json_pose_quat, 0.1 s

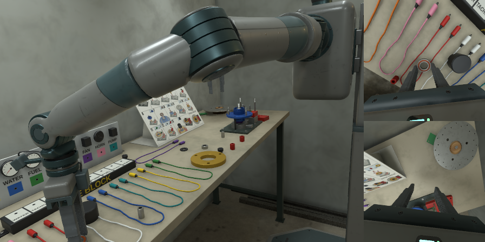R 631 -309 185, 0 0 -100, -50 -86 0, 69. L 430 792 23, 0 0 -100, 71 -71 0, 45. Base. Camera -67 1048 394, 57 -79 -24, -82 -56 -9
{"right": {"position": [0.631, -0.309, 0.185], "rotation": [0.002, 0.966, -0.260, 0.000], "gripper": 0.069}, "left": {"position": [0.430, 0.792, 0.023], "rotation": [0.001, 0.924, 0.383, -0.002], "gripper": 0.045}, "base": [0.000, 0.000, 0.000]}

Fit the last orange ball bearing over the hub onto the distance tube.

{"right": {"position": [0.631, -0.310, 0.185]}, "left": {"position": [0.432, 0.789, 0.062], "rotation": [0.002, 0.924, 0.383, -0.001], "gripper": 0.035}}
